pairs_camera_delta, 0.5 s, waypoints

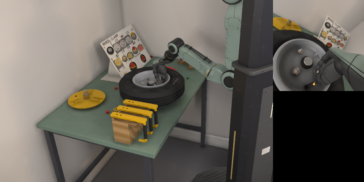R 139 -69 1796, 8 88 47, -57 -35 74, 2, tips 14 41 148, 24 72 150, 8 53 85, -14 49 75. Base. Camera 1647, -8 -88 -47

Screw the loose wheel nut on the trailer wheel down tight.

position x=+1 y=+0 z=+0 rotation rx=+0.0 ry=+0.1 rz=+0.0 grip=+8 thumb thumb_x=+5 thumb_y=-6 thumb_z=-1 index index_x=-2 index_y=+6 index_z=-1 middle middle_x=+0 middle_y=+0 middle_z=+0 ring ring_x=+0 ring_y=+0 ring_z=+0 | base forward=+0 left=+0 turn_left=+0.0
